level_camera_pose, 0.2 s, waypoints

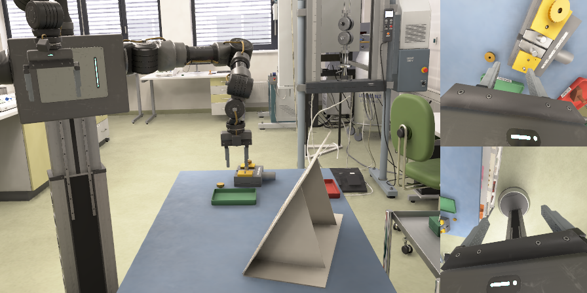R -455 149 1217, 0 100 0, -91 0 -42, 110. L 43 475 1583, 0 100 0, 100 0 1, 55. Base. Camera 562, -1 25 97, 100 4 0
R386537554500600500409500458110 L511619646500600500600500501055 B500500500

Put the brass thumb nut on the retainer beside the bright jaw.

L503619644499600500599501516049 B501500500
